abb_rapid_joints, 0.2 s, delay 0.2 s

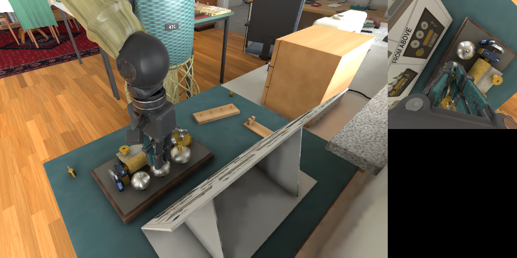R joints 135 28 19 105 -50 -46 95, 740 -278 101, 1 0 -100, -87 -49 0, 7. Torso joints 576. Base. Camera 1069 -358 470, -67 35 -65, 47 88 -1
MoveAbsJ [135.2,27.8,19.2,104.5,-50.0,-45.7,94.6], vmax, fine, tool0;
g_MoveTo 7.4;
Set_torso [576.4];
Set_base [0.0,0.0,0.0];

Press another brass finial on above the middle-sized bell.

MoveAbsJ [134.1,28.1,19.5,104.4,-50.8,-45.0,95.1], vmax, fine, tool0;
g_MoveTo 0.0;
